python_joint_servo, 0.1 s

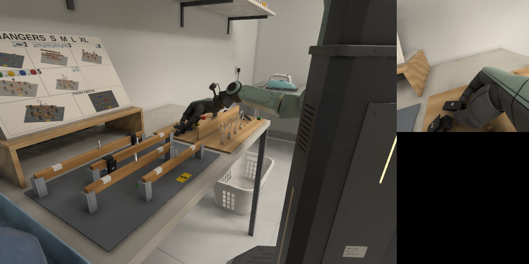R joints -37 -5 98 40 -50 8, 369 421 36, -36 61 -71, 86 50 0, 7, tips 19 38 149, 21 75 151, 8 52 89, -13 49 80. Torso joints 683. Base. Camera -544 335 346, 93 3 -36, 3 -100 2
arm.servo_j([-0.649, -0.093, 1.703, 0.694, -0.874, 0.147])
arm.gripper.move(0.007)
arm.move_thumb(0.019, 0.038, 0.149)
arm.move_index(0.021, 0.075, 0.151)
arm.move_middle(0.008, 0.052, 0.089)
arm.move_ring(-0.013, 0.049, 0.080)
torso.move(0.683)
base.move(0.000, 0.000, 0.000)

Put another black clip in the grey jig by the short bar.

arm.gripper.move(0.000)
arm.move_thumb(0.019, 0.044, 0.147)
arm.move_index(0.021, 0.069, 0.149)
arm.move_middle(0.008, 0.052, 0.088)
arm.move_ring(-0.013, 0.049, 0.079)
